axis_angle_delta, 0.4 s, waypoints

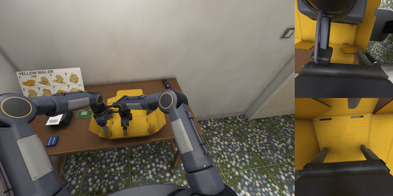R 553 70 16, 0 9 -100, 100 -1 0, 110. L 526 167 94, -3 -11 -99, -100 1 3, 84. Base. Camera 51 -11 766, 70 -10 -71, -13 -99 0

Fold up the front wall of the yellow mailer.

right position: -0.2 -0.1 -0.9; rotation: -0.16 0.45 0.88 0.4; gripper: 11.0
left position: 2.5 0.0 -1.8; rotation: 0.02 -0.99 -0.14 1.9; gripper: 8.4
base: 0.0 0.0 0.0
